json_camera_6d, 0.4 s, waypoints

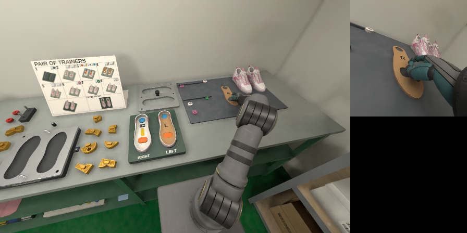R 374 -101 855, -18 32 93, 46 -81 37, 0, tips 27 65 79, 24 91 102, 5 34 54. Base. Head -12 48. Camera 1391, 0 -67 -74
{"arm": {"position": [0.374, -0.101, 0.855], "rotation": [-0.869, -0.495, 0.000, 0.459, -0.807, 0.372], "gripper": 0.000, "thumb": [0.027, 0.065, 0.079], "index": [0.024, 0.091, 0.102], "middle": [0.005, 0.034, 0.054]}, "base": [0.000, 0.000, 0.000], "head": [-0.209, 0.839]}

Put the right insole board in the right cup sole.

{"arm": {"position": [0.360, -0.069, 0.827], "rotation": [-0.869, -0.494, -0.001, 0.457, -0.805, 0.378], "gripper": 0.000, "thumb": [0.027, 0.065, 0.079], "index": [0.024, 0.091, 0.103], "middle": [0.005, 0.034, 0.054]}, "base": [0.000, 0.000, 0.000], "head": [-0.209, 0.839]}
